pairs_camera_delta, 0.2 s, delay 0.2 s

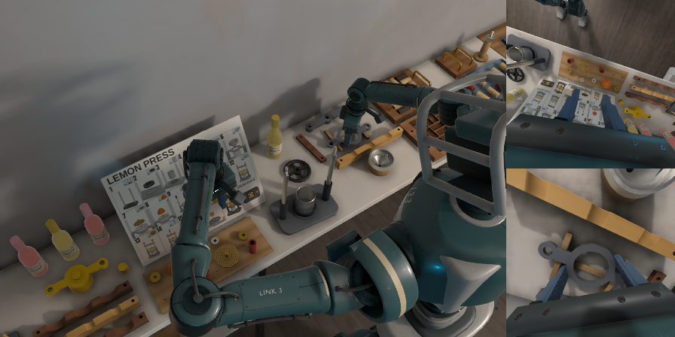R 329 -117 1677, 1 58 81, -37 76 -54, 83. L -94 94 1152, 1 58 82, -80 49 -34, 40. Base. Camera 1321, -1 -58 -81

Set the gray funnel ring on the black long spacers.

R: position x=-12 y=-21 z=-59 rotation rx=+0.1 ry=-0.1 rz=+0.1 grip=-11 | L: position x=+0 y=+0 z=+0 | base forward=+0 left=+0 turn_left=+0.0
